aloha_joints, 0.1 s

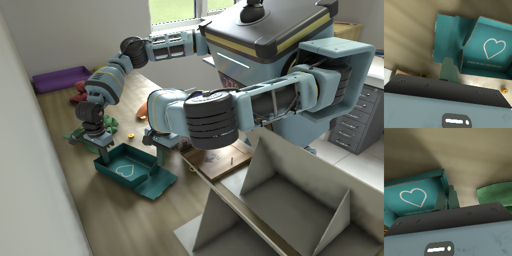R joints 108 26 -114 70 -82 66 -167, 578 -202 826, -2 1 -100, 48 -87 -2, 7. L joints 112 8 -109 103 -100 73 -56, 410 -15 878, 12 2 -99, 45 -89 3, 0. Torso joints 452. Base. Camera 594 631 1434, -36 -76 -54, -89 45 -4
[1.958, 0.142, -1.910, 1.797, -1.746, 1.274, -0.972, 0.00, 1.883, 0.454, -1.993, 1.218, -1.431, 1.147, -2.909, 0.06, 0.452, 0.000, 0.000, 0.000]

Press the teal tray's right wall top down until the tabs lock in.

[1.954, 0.156, -1.904, 1.795, -1.707, 1.299, -0.925, 0.00, 1.882, 0.520, -1.990, 1.272, -1.480, 1.065, -2.932, 0.07, 0.452, 0.000, 0.000, 0.000]
